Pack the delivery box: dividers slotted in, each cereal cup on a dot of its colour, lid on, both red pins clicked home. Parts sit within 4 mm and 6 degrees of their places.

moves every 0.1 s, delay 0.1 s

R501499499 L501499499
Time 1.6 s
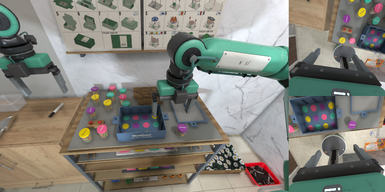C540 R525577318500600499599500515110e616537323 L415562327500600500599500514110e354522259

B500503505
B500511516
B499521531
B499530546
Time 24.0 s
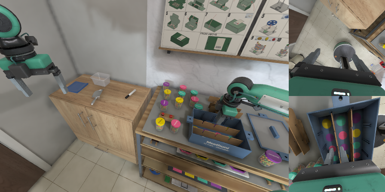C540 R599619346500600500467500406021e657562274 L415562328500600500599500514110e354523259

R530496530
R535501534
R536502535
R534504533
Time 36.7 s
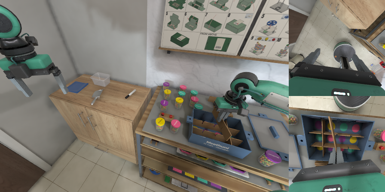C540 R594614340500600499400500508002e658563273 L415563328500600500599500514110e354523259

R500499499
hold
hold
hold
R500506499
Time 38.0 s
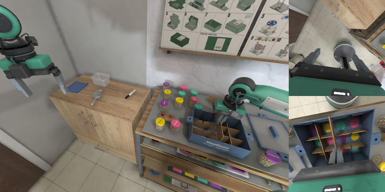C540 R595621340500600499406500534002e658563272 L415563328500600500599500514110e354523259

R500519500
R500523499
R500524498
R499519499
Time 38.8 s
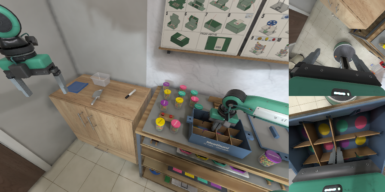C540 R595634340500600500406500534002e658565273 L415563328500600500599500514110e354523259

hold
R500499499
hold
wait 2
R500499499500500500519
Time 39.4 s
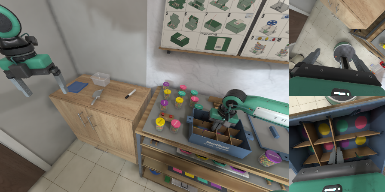C540 R595634340500600500406500534002e658565273 L415562328500600500599500514110e354523259

hold
hold
hold
R499496499
R499487499
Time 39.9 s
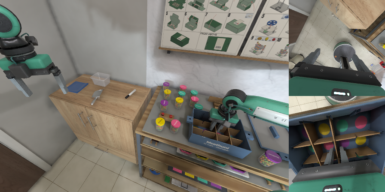C540 R595634340500600499406500534021e658565273 L415562328500600500599500514110e354523259

R500475499
R501463500500499500500
R504461505501495499500
R511472516502487499500
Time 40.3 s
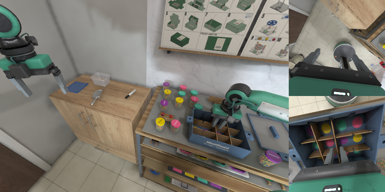C540 R595622340500600500405500532021e658563272 L415562328500600500599500514110e354523259

R517486526503480498500
R522496533504474497500
R525500537505471497500
R527501538505470496500
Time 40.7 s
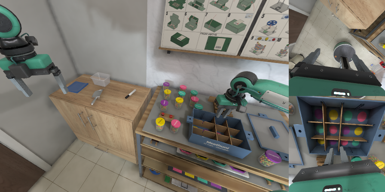C540 R603617353502600505400502500021e657564275 L415563328500600500599500514110e354523259

R526501537505469495500
R526501537504469494500
R526500538504470493500
R526500539504470493500e493499517
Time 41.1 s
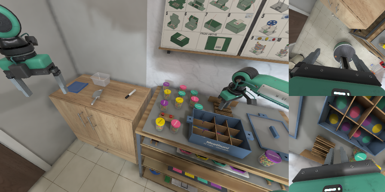C540 R615618370505599512411510455021e654565281 L415562328500600500599500514110e354523259

R526500538504470493500
R526500538504470492500
R525502537503471492500
R524505535502473492500
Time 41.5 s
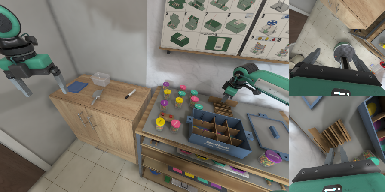C540 R626618387507598520441521422021e651565288 L415562328500600500599500514110e354523259

R519508529500478494500
R511512517497486497500
R505512506497494499500
R501507501498498500500
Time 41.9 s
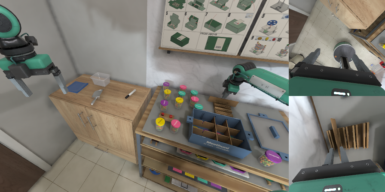C540 R633623398507598520466521408021e647567295 L415563328500600500599500514110e354523259

hold
hold
R500498498
hold
hold
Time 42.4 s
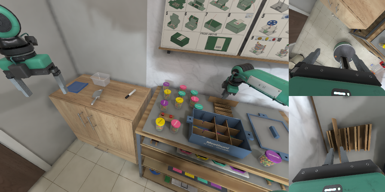C540 R633624398507598519467520408021e646567296 L415562328500600500599500514110e354523259

hold
R500503499498500501500
R500507499494500502500
R499514499490500503500
R499518499488500504500
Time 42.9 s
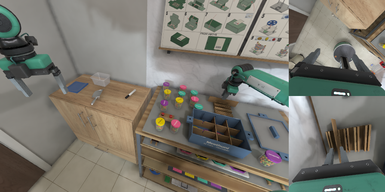C540 R633627398505599513466514407021e643569300 L415562328500600500599500514110e354523259

R499517499490500504500
R499512498494500503479
R500505498
hold
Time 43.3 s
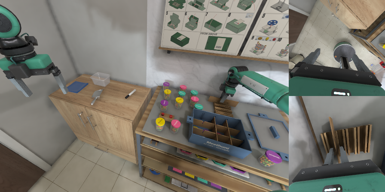C540 R633634397500600500466500406006e639571304 L415563327500600500599500514110e354523259

hold
R499498499
R499491499501500499500
R500483499503500498500
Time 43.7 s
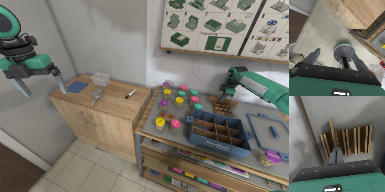C540 R633634398500600500466500406002e640570304 L415562327500600500599500514110e354523259

R499477497511500496500
R498473495517501494500
R496467491515502495500
R492466488509504498500
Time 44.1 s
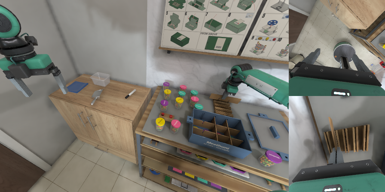C540 R633623396507598518466519408002e648567294 L415562327500600500599500514110e354523259

R482476482503510502500
R473487474500517505500
R466493467498523506500
R461495462497526507500
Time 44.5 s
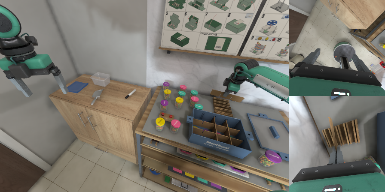C540 R624614387508597521448522417002e651565287 L415563328500600500599500514110e354523259

R459497461496528508500
R459498461495528507500e503497495
R459498461495529506500
R459497461495529506500
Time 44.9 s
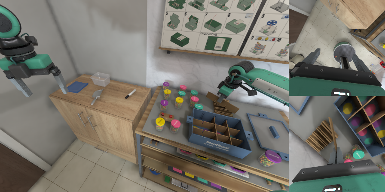C540 R607613371505599513417512445002e653564284 L415562328500600500599500514110e354523259

R459497460495529506500
R459497460495528505500
R461497462495527504500
R464498466495525503500
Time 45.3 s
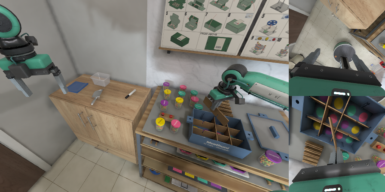C540 R590612354502600505401503484002e653564285 L415562328500600500599500514110e354523259

R474503476496518502500
R485507486497510501500
R493506493498504501500
hold
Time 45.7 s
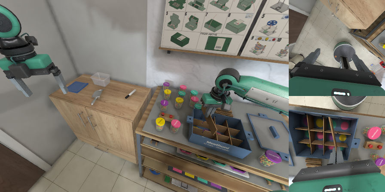C540 R581614345500600500400500507002e652565286 L415563328500600500599500514110e354523259

hold
hold
hold
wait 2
R500506499
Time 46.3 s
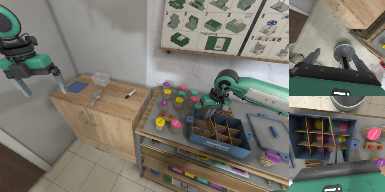C540 R580614345500600499400500508002e652565286 L415562328500600500599500514110e354523259

R499512498500502500500
R500510498500508500500
R501505498500514500500e501498499
R501502499501516500500
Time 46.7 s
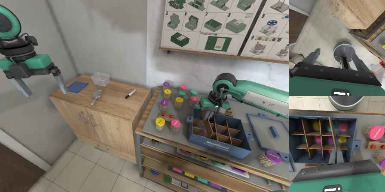C540 R580619344500600499402500519002e652566286 L415563328500600500599500514110e354523259

R501502499501516500500
R501506498500510500500
R500509499
R500514499
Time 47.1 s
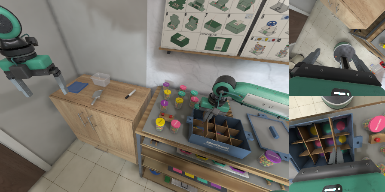C540 R581622345500600500406500534002e652567286 L415563328500600500599500514110e354523259

R500519499
R500524499
R499525499
R500519499
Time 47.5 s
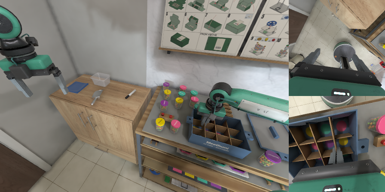C540 R581632344500600499406500534002e652569286 L415563328500600500599500514110e354523259

R500511499
R499505499
hold
hold
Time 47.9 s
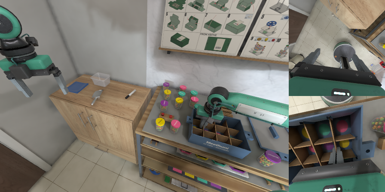C540 R581634345500600499406500534002e652570286 L415563328500600500599500514110e354523259

R499502499500500500500
R500499499
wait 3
R500499499500500500519
hold
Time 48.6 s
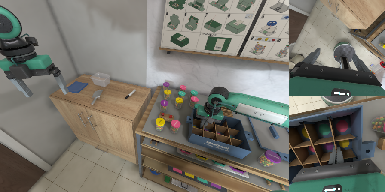C540 R581634345500600499406500534002e652570286 L415563328500600500599500514110e354523259

hold
hold
hold
R499493499
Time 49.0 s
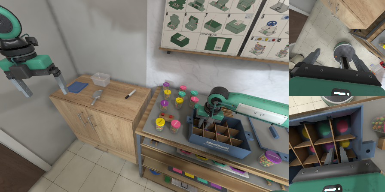C540 R581634345500600499406500534021e652570286 L415563328500600500599500514110e354523259

R499484499
R499470499
R499458499
R494459503
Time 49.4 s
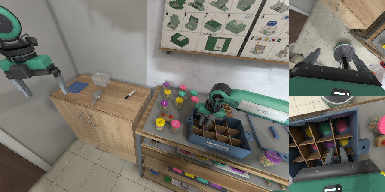C540 R580625344500600499406500534021e652567286 L415563328500600500599500514110e354523259

R488470509500500500540
R477485518500499500540
R467496527500498500533
R461502531500498499500e470505544
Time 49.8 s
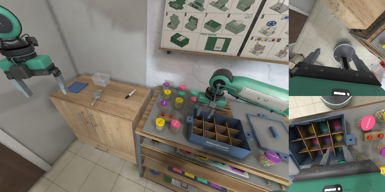C540 R573615351500600500405500533060e645568298 L415563328500600500599500514110e354523259

R460503532500498499500
R460502531501498500500
R461503530501498500500
R462503531501498500500
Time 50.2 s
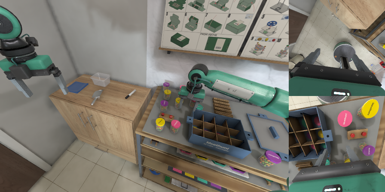C540 R556616364500600499404501530062e630570315 L415563328500600500599500514110e354523259

R461503531501498500500
R462503531501498500500
R463503530501498500500
R472505523
